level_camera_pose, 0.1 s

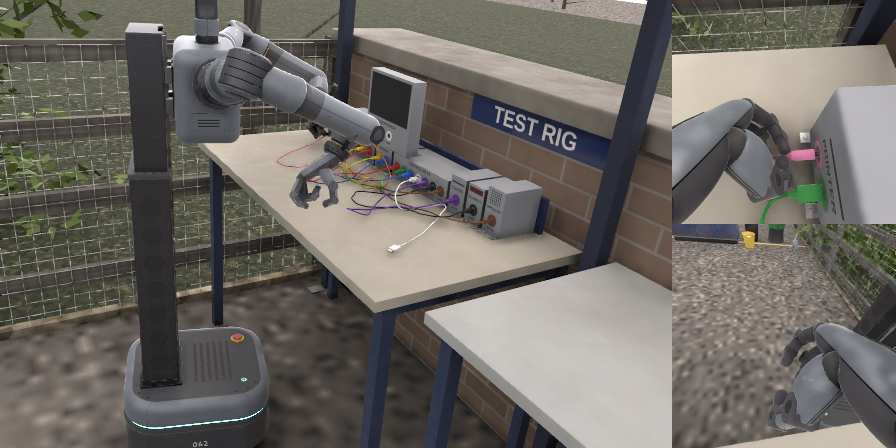R -8 577 1364, 15 88 -45, -99 15 -4, 18, tips 17 23 108, 26 71 109, 6 44 75, -13 40 67. L 19 694 2367, 58 81 3, 66 -45 -60, 0, tips 17 -37 108, 24 -52 109, 6 -44 72, -13 -40 63. Base. Camera 1568, 3 41 91, 100 -7 0
R498644591515588455401515496018t500500500i500500500m500500500r500500500 L505673842558581503566455440000t500500500i500500500m500500500r500500500 B500500500

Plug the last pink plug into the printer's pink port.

L505673842558581503566455439000t502489494i499510494m500500498r500500498
